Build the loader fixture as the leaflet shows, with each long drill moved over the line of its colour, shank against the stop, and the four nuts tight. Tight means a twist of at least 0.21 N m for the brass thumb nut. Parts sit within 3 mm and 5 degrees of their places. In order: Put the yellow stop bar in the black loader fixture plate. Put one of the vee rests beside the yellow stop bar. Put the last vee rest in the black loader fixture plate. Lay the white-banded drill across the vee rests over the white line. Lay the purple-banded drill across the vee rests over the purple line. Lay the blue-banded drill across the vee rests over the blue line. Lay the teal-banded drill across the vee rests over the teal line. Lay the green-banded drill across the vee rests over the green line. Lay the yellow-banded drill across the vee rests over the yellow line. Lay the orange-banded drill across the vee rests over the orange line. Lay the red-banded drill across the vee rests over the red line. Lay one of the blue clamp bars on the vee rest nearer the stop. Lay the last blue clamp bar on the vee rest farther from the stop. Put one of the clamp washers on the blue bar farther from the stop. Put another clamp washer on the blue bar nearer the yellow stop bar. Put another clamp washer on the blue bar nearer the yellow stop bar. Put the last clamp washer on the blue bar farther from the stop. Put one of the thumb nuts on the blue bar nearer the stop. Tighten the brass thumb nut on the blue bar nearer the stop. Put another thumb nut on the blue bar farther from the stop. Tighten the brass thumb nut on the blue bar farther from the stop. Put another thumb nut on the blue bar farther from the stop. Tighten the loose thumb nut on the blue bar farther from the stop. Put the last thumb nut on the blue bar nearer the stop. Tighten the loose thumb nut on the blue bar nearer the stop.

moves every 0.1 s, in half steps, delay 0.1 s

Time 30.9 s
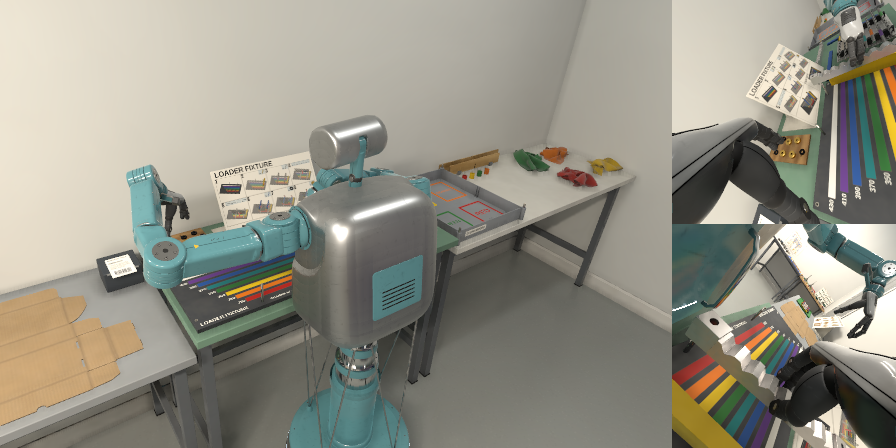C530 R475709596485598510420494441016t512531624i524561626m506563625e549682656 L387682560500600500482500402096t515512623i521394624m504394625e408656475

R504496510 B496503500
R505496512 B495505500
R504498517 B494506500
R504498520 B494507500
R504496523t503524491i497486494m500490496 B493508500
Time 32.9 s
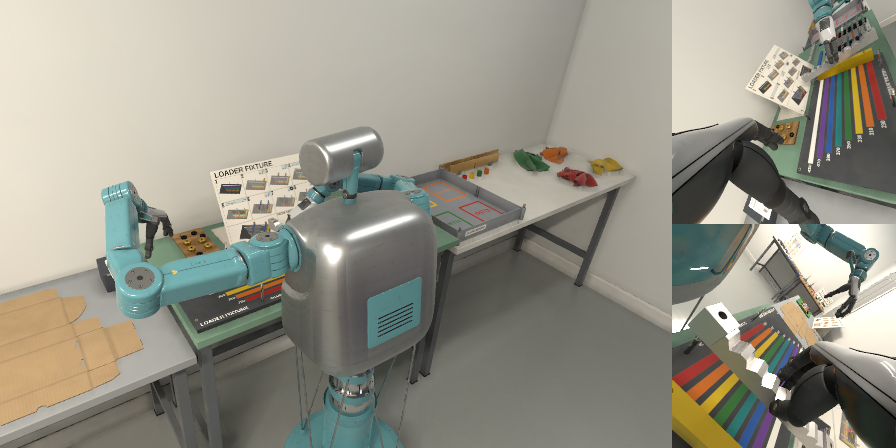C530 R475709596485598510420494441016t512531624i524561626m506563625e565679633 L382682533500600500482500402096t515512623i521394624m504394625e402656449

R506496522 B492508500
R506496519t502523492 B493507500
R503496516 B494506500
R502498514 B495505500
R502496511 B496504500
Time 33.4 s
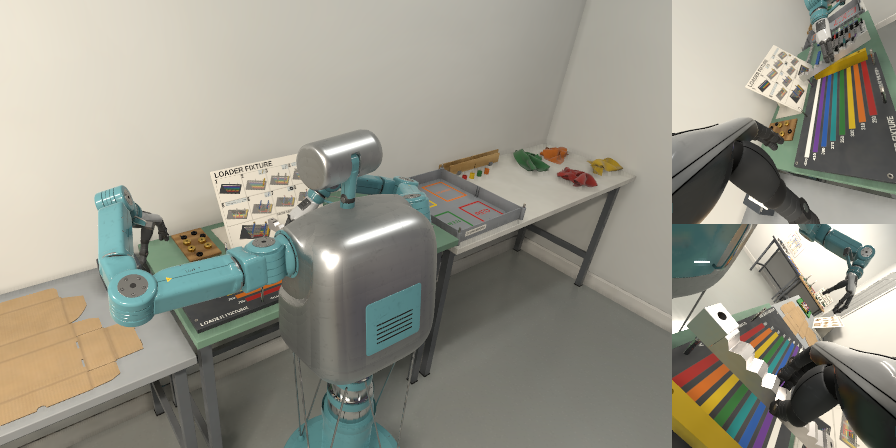C530 R475709596485598510419494441016t511531624i524560625m506563625e567678627 L381682527500600500482500402096t515512623i521394624m504394625e401656443

hold
R501496504 B499501500
hold
hold
hold
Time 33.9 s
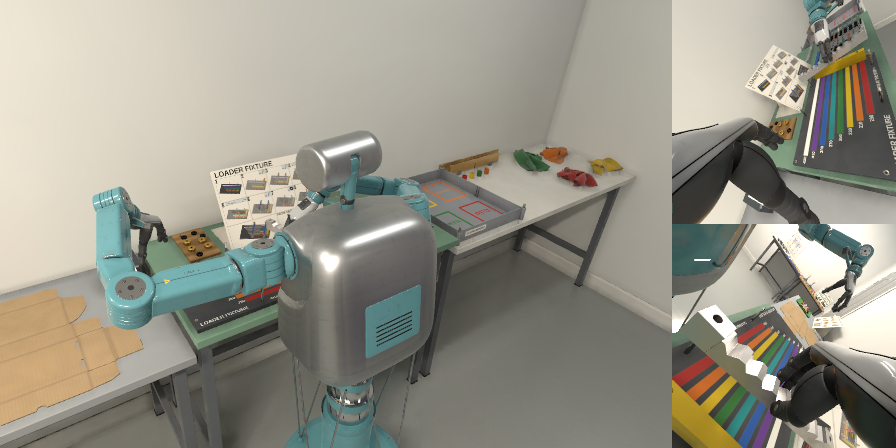C530 R475709596485598510419494441016t510530624i524560625m506563625e567678626 L380682526500600500482500402096t515512623i521394624m504394625e401656441

R500500500t502514496i499493498m500494498
Rt500501500i500499500m500499500
Rt500499500i500501500m500501500
Rt500499500i500501500m500501500
Rt501498500i500504500m500503500
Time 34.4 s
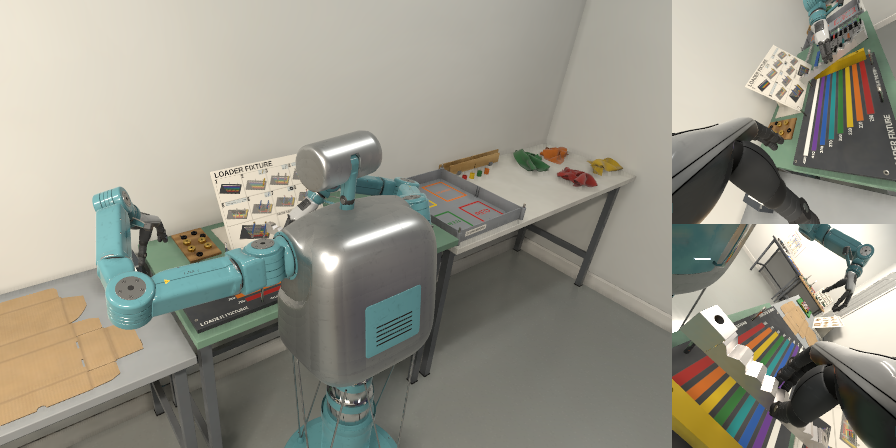C530 R475709596485598510420494441018t510529624i524560626m506563626e567678626 L380682526500600500482500402096t515512623i521394624m504394625e401656441

Rt503492500i500510500m500508500
Ri500511500m500508500
Rt503494500
hold
Rt502499501
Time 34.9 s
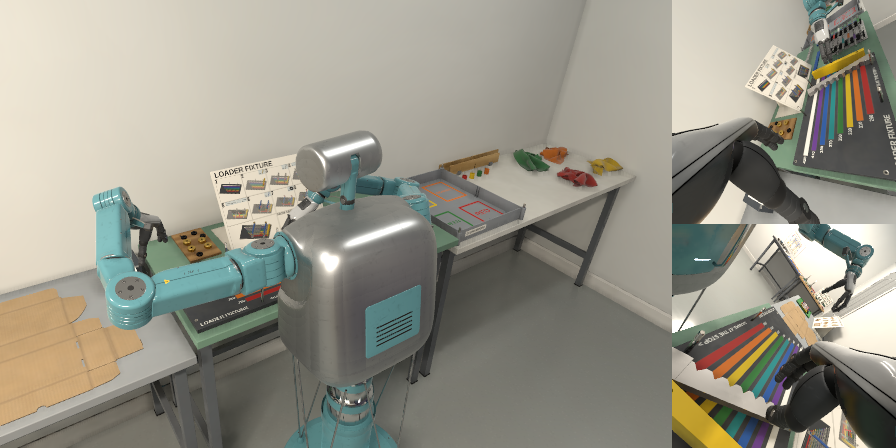C530 R475708596485598510420494441034t513522624i524571626m507572626e567678626 L380682526500600500482500402096t515512623i521394624m504394625e401656441

hold
Rt501500500
R495494504499500498500
R485484516497498497500
R466480537496494495500
R444488564494490490500
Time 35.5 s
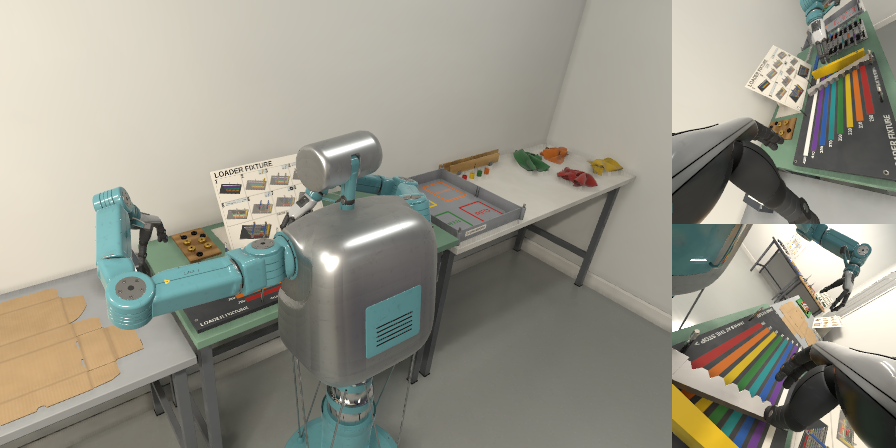C530 R473706598486599509420494440036t515521624i524572626m507572626e566677626 L381682526500600500482500402096t515512623i521394624m504394625e401656441

R429496583494490487500
R423500588493490485500
R429502580494490487500
R438506566494490490500
R457516548496494493500
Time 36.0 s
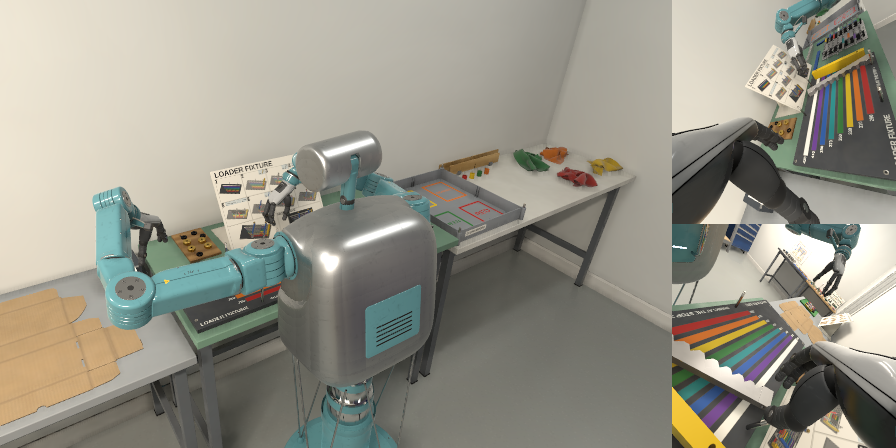C530 R456706618497600501426499433036t515521624i524572626m507572626e543674624 L380682526500600500482500402096t515512623i521394624m504394625e401656441

R478532524
R495542507
R501542502503500500500
R501530502
hold
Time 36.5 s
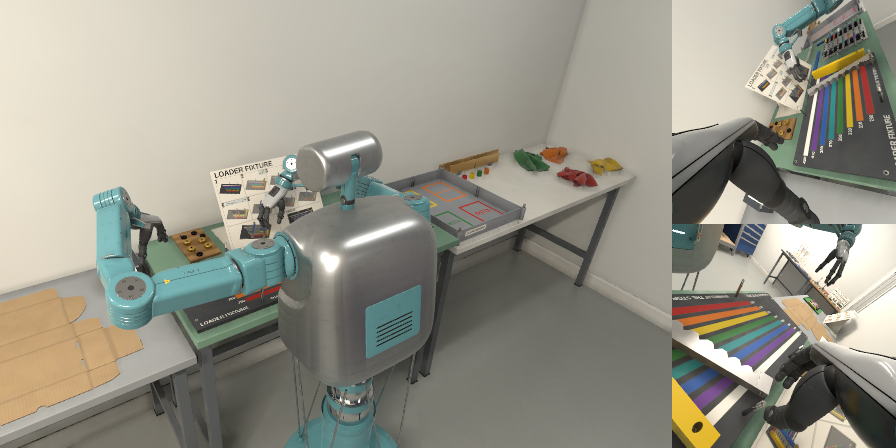C530 R452714623500600500427500431036t515521624i524572626m507572626e534675621 L381682526500600500482500402096t515512623i521394624m504394625e401656441

hold
hold
R500500500t500505500i500494500m500494499
hold
Ri500494500m500494500
Rt500504500i500494500m500495500
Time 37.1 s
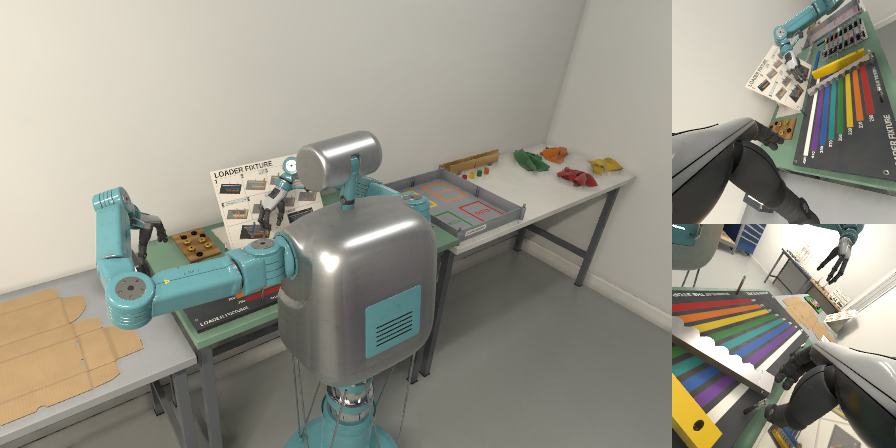C530 R452715623500600500427500431029t515524624i524568626m507568625e534676621 L380682526500600500482500402096t515512623i521394624m504394625e401656441

Rt500504500i500494500m500495500
Rt500504500i500494500m500495500
Rt500504500i500494500m500495500
Rt500504500i500494500m500495500
Rt500504500i500493500m500495500
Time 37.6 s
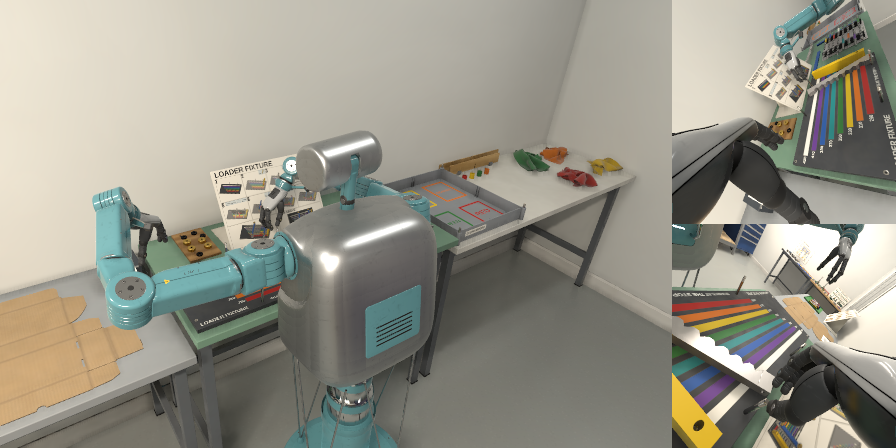C530 R452715623500600500427500431016t515530624i524560626m506561625e534676621 L380682526500600500482500402096t515512623i521394624m504394625e401656441

Rt500504500i499493500m500495500
Rt500504500i499494499m500495500
Rt500505500m500495500
Rt500505500m500495500
Rt500505500
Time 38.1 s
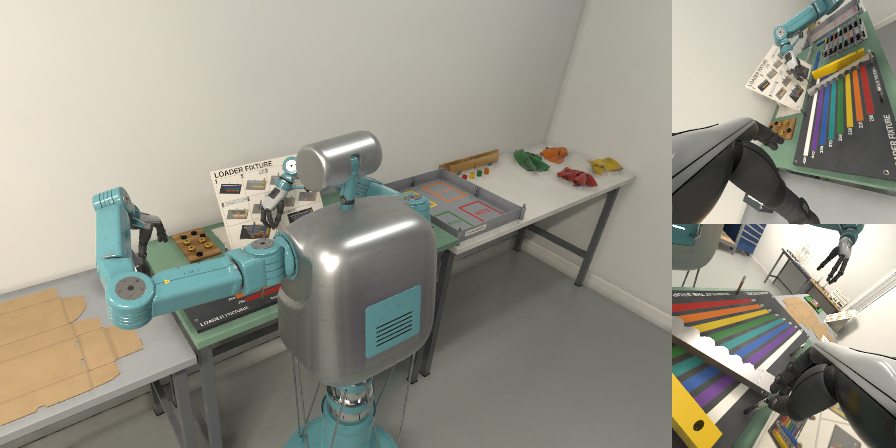C530 R452715623500600500427500432001t515536624i523550625m507553626e534676621 L380682526500600500482500402096t515512623i521394624m504394625e401656441

Rt500505500
Rt500503499
Rt501510496i499495498m499495497
Rt503524489i497488495m499489493
Rt505536480i495482491m498483489
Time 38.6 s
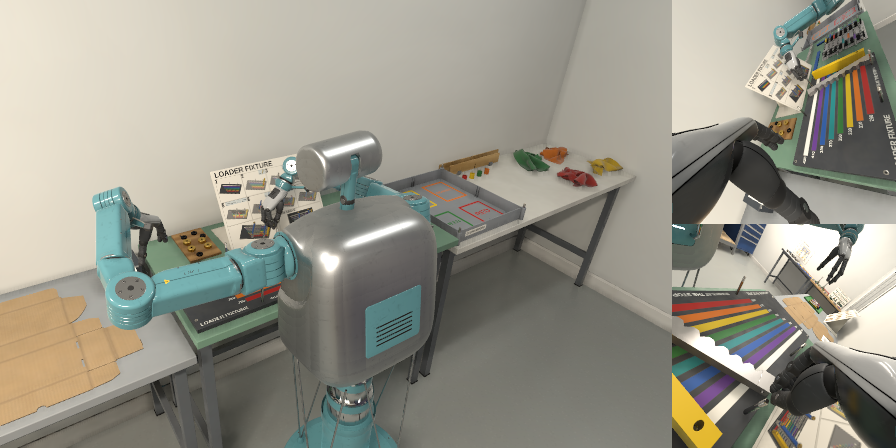C530 R452715623500600500427500432000t515542624i524550625m506549625e534676621 L380682526500600500482500402096t515512623i521394624m504394625e401656441

Rt506538477i494481490m497482488
R500498500500502500500m496483489
R500494500500506500500t505534478
R500492500500506500500
R500492500500506500500m498484489e507490505
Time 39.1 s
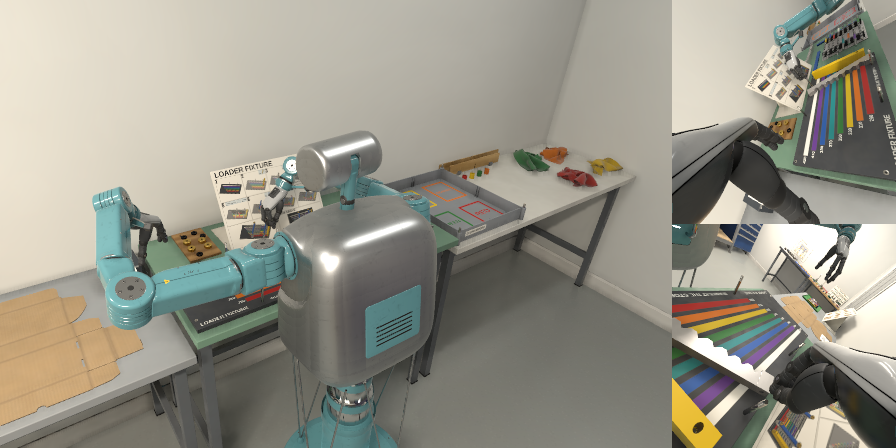C530 R452715623500600500425500433000t515547622i524549625m506547624e535676621 L380682526500600500482500402096t515512623i521394624m504394625e401656441

R500492500500506500500
R500492500500506500500
R500496500500504500500
hold
hold
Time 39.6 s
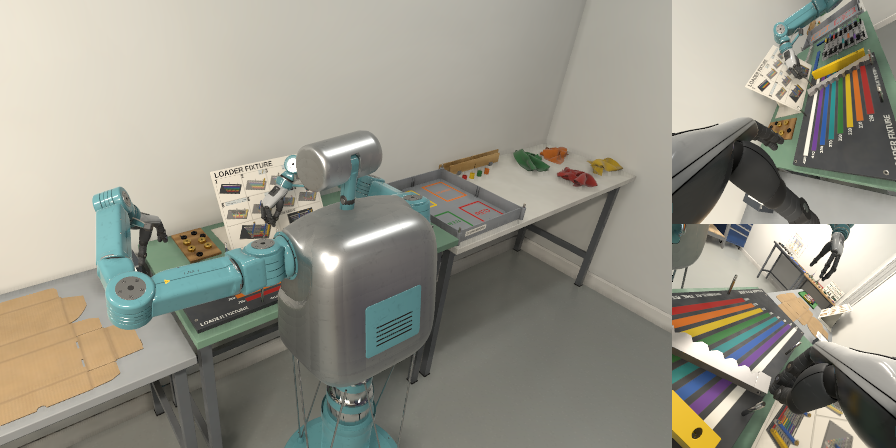C530 R452713623500600500423500437000t515547622i524549625m506547624e536674622 L380682526500600500482500402096t515512623i521394624m504394625e401656441

R519502476500494500500t505532479
R538502449500486500500t504525486i495486493m499489493
R553504427500482500500t501505497i499499498m500502498
R558506418498478501500t500494502i499504500m501507501
R561508415497476500500t499485503i499511501m501513502e549514508
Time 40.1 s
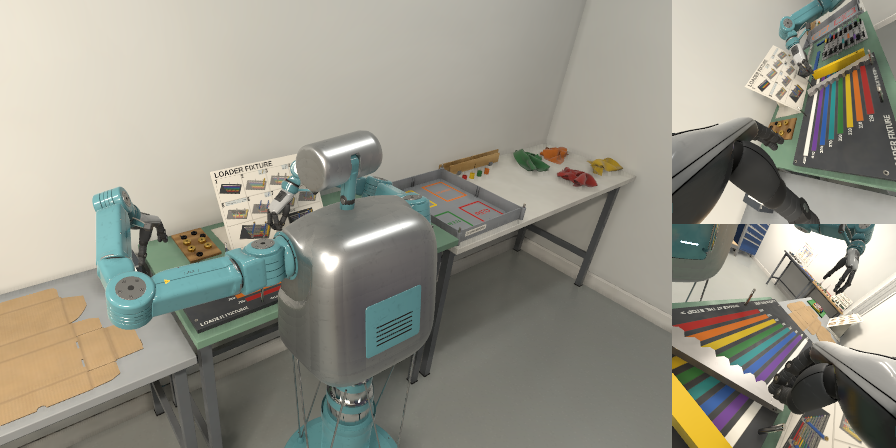C530 R460713612500600501429500429000t516547622i526550625m506549623e543677624 L380682526500600500482500402096t515512623i521394624m504394625e401656441

R560510419499478498500t499491503i499504501m501506502
R549524434499482498500t499488501i500508500m500508501
R533538453499488498500t500488500i499511500m500510500
R516540476t500484500i500516500m500515500
R506532492497498500500t500484500i500516500m500516500
